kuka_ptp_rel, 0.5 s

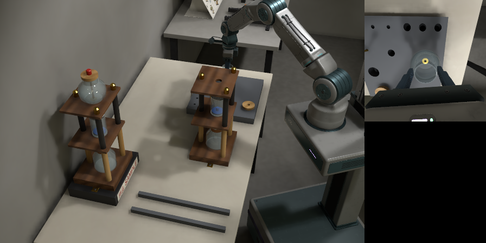R joints 64 54 -10 79 11 47 -52, 268 -576 88, 0 -1 -100, -42 -91 1, 62. Torso joints 533. Base. Camera 944 1205 1325, -18 -75 -64, -97 25 -2

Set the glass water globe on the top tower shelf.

PTP_REL {A1 -0.46, A2 -3.87, A3 -0.48, A4 0.51, A5 -0.58, A6 3.33, A7 0.48}
GRIP(45.2)
